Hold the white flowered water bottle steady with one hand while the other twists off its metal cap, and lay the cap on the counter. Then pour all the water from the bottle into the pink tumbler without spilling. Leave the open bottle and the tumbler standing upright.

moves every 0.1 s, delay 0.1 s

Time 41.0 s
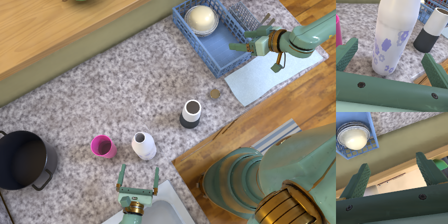C573 R558697371437564543430476433079e658641372 L473739267510526596599500489110e535718190

L500499498
hold
hold
hold
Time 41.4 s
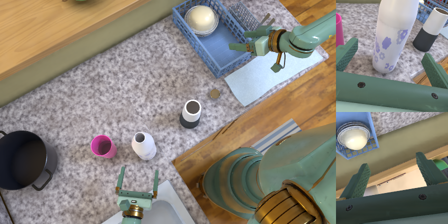C573 R558697371437564544429476433079e658641372 L472738266510526596599500489110e535717189

hold
hold
hold
hold
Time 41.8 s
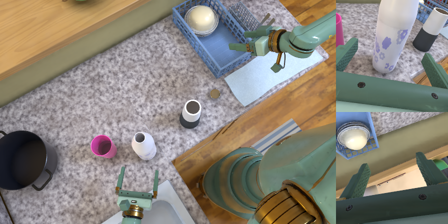C573 R558697371437564544430476433079e658641372 L472738266510526596599500489110e535717189

hold
hold
hold
hold
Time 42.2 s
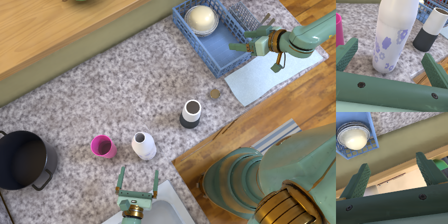C573 R558697371437564544430476433079e658641372 L472738266510526596599500489110e535717189

hold
hold
hold
hold
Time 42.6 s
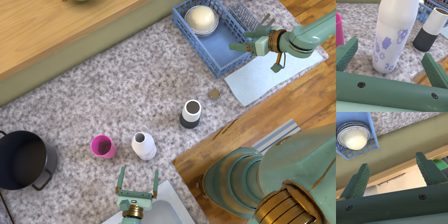C573 R558697371437564544430476433079e658641372 L472738266510526596599500489110e535717189

done
